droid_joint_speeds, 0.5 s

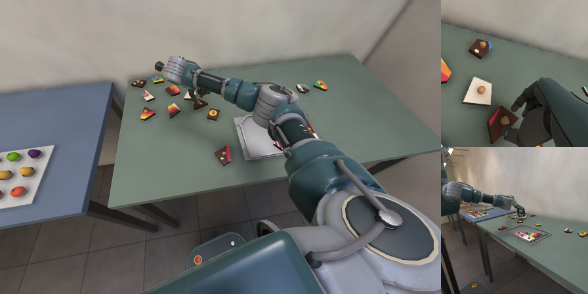R joints 68 22 -72 67 31 -92 93, 692 -155 47, 0 1 -100, 60 -80 0, 15, tips 15 26 125, 15 67 125, 7 44 74, -10 40 66, -21 39 59. Torso joints 715. Base. Head -22 58. Camera 118 -29 571, 49 -20 -85, -38 -93 0

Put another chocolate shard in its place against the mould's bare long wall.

[-0.04, -0.03, -0.02, -0.06, -0.04, 0.05, 0.02, 0.93, 0.000, 0.012, 0.000, 0.000, -0.010, 0.000, 0.000, 0.000, 0.000, 0.000, 0.000, 0.000, 0.000, 0.000, 0.000, 0.000, 0.000, 0.000, 0.000, 0.00, 0.00]
